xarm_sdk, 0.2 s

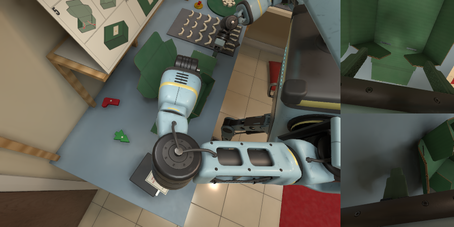R 366 -239 27, 5 71 -71, 6 70 71, 0. L 439 95 106, 1 0 -100, -100 7 -1, 108. Base. Camera 369 444 726, 12 -40 -91, -93 -38 5
right.set_servo_cartesian([366.0, -239.1, 26.5, 134.9, -0.1, 175.5])
right.set_gripper_position(0)
left.set_servo_cartesian([438.7, 94.8, 106.5, -179.6, 0.1, -93.8])
left.set_gripper_position(835)
base.move(0.0, 0.0, 0.0)

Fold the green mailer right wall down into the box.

right.set_servo_cartesian([366.4, -239.1, 25.7, 135.0, 0.4, 176.1])
left.set_servo_cartesian([439.8, 108.8, 97.5, -179.8, 0.1, -93.8])
base.move(0.0, 0.1, 0.0)
